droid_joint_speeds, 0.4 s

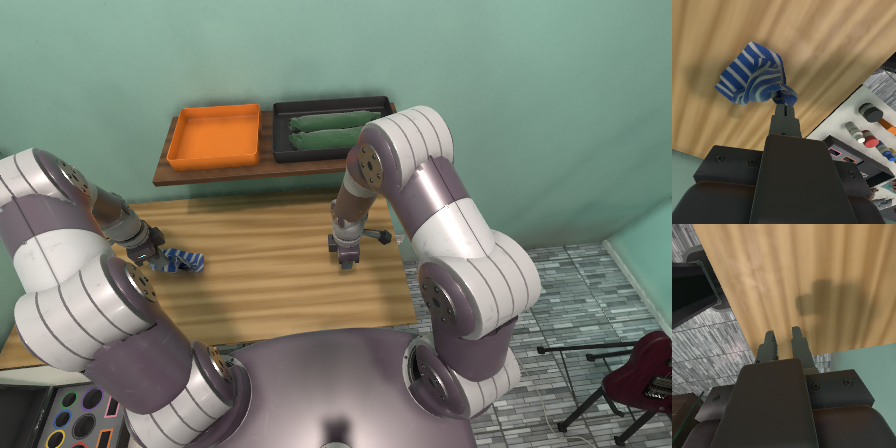R joints -21 24 34 106 1 17 -69, 368 -68 933, 0 0 -100, 100 -1 0, 24. L joints 34 34 29 85 0 32 -100, 409 421 941, 0 0 -100, -92 -39 0, 1. Torso joints 780. Base. Head -6 56. Camera 13 -5 1644, 55 -6 -83, -10 -100 0

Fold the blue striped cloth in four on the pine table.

[0.00, 0.00, 0.00, 0.00, 0.00, 0.00, 0.01, 0.75, -0.23, -0.48, -0.02, 0.36, -0.01, 0.15, 0.06, 1.00, 0.000, 0.000, 0.000, 0.000, 0.00, 0.00]
